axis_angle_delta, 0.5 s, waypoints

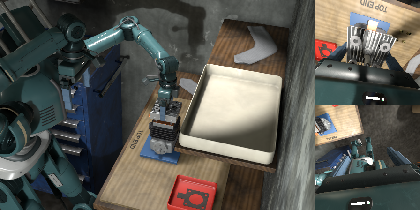R 311 -166 527, 0 0 -100, 0 -100 0, 110. L 473 254 205, 1 -1 -100, -1 100 -1, 104. Base. Camera 799 -1071 1240, -21 77 -60, 96 29 3

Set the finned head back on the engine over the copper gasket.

right position: 0.0 0.0 0.0
left position: 0.0 0.0 -2.1; rotation: 0.14 -0.56 0.82 0.1; gripper: 9.4
base: 0.0 0.0 0.0
